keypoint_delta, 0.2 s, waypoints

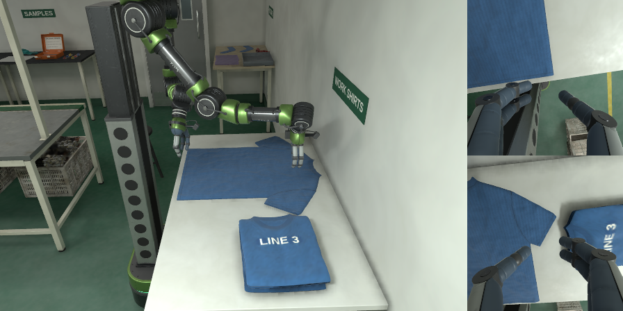R 228 684 1173, 0 100 0, 2 0 -100, 44, tips 0 -31 145, 12 30 147, -12 30 147. L -241 683 1282, 0 100 0, -23 0 -97, 42, tips 0 30 145, 12 -29 147, -12 -29 147. Base. Camera 927, -1 49 87, 100 3 0

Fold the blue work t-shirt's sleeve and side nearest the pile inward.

R500505499500500505501500496t500500500i500500500m500500500 L501506500498500496500500505t500500500i500500500m500500500 B500500500
